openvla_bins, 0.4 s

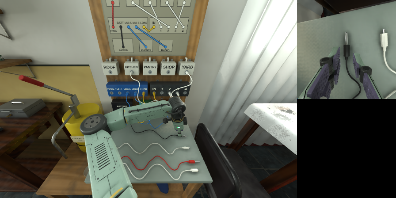R 198 209 635, 27 72 64, -14 69 -71, 25. Base. Head 0 33. Camera 578, 0 -84 -54

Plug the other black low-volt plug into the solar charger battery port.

129 145 144 128 128 128 52 128 128 128 128 128
